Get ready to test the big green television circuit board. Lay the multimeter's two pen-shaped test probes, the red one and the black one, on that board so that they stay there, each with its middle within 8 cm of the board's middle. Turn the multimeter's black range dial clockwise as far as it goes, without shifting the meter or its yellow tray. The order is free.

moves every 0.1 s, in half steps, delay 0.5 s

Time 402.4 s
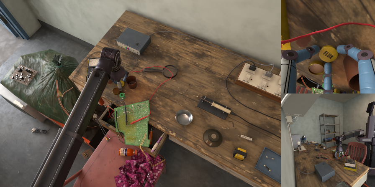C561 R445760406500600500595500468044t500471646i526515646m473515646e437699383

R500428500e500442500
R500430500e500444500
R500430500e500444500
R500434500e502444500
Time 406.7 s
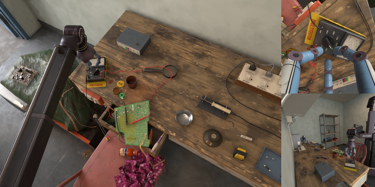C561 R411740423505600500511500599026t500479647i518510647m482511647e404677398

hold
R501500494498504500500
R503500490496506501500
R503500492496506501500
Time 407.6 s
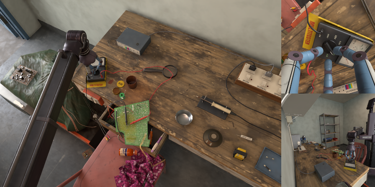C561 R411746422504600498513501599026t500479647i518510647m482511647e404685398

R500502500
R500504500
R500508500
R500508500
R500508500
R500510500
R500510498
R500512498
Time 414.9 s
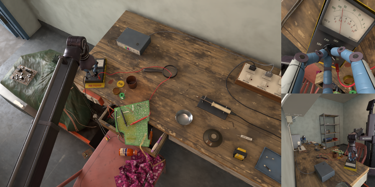C561 R408752420500600500599500489009t500488646i515508647m491504645e403690395

hold
Ri499500500
hold
R500494500
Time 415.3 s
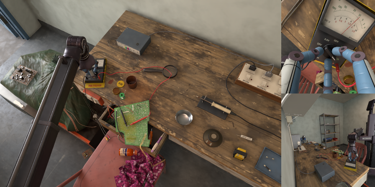C561 R407752420500600500599500489022t500481647i516509647m484509647e403690395

R500482500e500482502
R500464500e500466502
R500446500e500452502
R500434500e500444502
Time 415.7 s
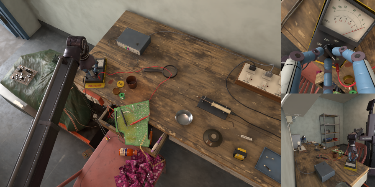C561 R407752420500600500599500489021t500482647i516509647m484509647e403690395

R500432500e500442502
R500438500e500444502
R500452500e500454502
hold
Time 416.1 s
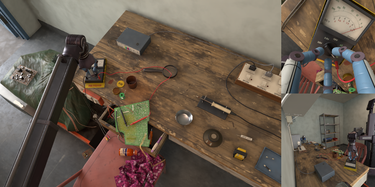C561 R408748420500600500599500489021t500481647i516509647m484509647e403688395

hold
hold
hold
R500492498e500494500
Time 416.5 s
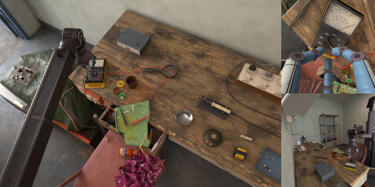C561 R407738420500600500599500489021t500481647i516509647m484509647e403678395

R500478498e500478500
R500458500e500462502
R502440500e500448502
R502430500e500444502
R500428500e500442502
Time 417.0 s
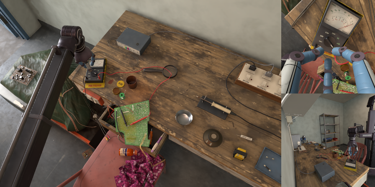C561 R407736420500600500599500489021t500481647i516509647m484509647e403674395

R500432500e500444502
R500444500e500444502
hold
hold
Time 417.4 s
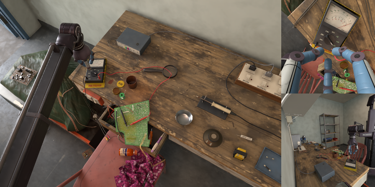C561 R407731420500600500599500489021t500481647i516509647m484509647e403669395

hold
R500500500
hold
hold
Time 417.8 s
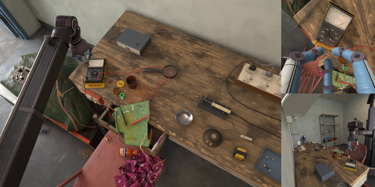C561 R408721420500600500599500489021t500481647i516509647m484509647e403659395

R489500493t500495500i505502500m496503500
R478500487t500489500i510505500m491505500
R463500479500496500500t500485500i514508500m486508500
R452500472t500483500i516509500m484509500
R445500469500494500500t500483500i515509500m484509500
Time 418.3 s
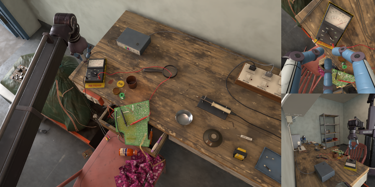C561 R408719420500600500599500489021t500481647i516509647m484509647e403657395

R443500465500494500500t500489500
R445500465500494500500
R445500463500494500500
R445500463500494500500
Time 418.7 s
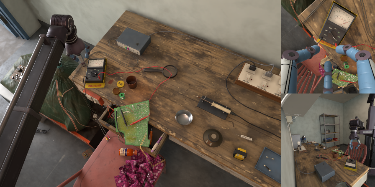C561 R404719417500600500599500490044t500469647i526515647m474515647e401657393

R447500463498494500500
R451500464498494500500
R453500468500494500500
R464500474
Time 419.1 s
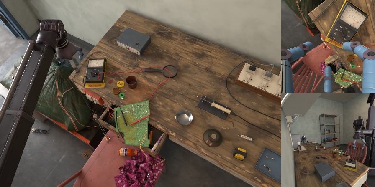C561 R394719412500600500600500493072t500456647i538522647m462522647e392657387

R476500483500496500500
R489500491
R494500497
hold
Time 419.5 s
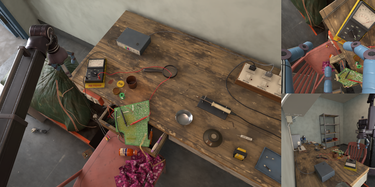C561 R385719406500600500600500497073t500455647i538522647m461522647e384657381

hold
hold
hold
hold
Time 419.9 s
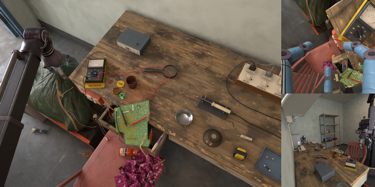C561 R381719403500600500600500499073t500455647i538522647m461522647e379657378

hold
hold
hold
hold
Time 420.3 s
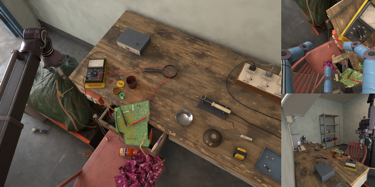C561 R381719403500600500600500499073t500455647i538522647m461522647e379657378

hold
hold
hold
hold
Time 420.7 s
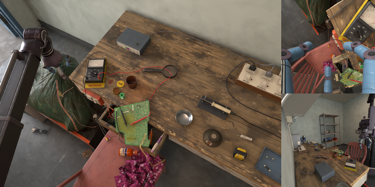C561 R381719403500600500600500499073t500455647i538522647m461522647e379657378

done
